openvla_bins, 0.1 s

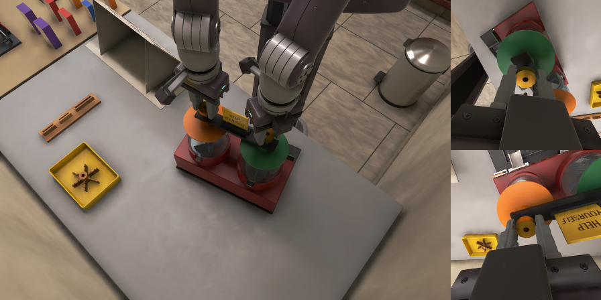R -44 -95 681, 1 42 91, 83 50 -24, 30. L 89 -34 650, 0 44 90, -92 35 -17, 30. Base. Camera 1667, 0 -43 -90

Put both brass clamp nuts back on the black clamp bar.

128 129 129 128 128 128 59 128 128 129 128 128 128 57 128 128 128
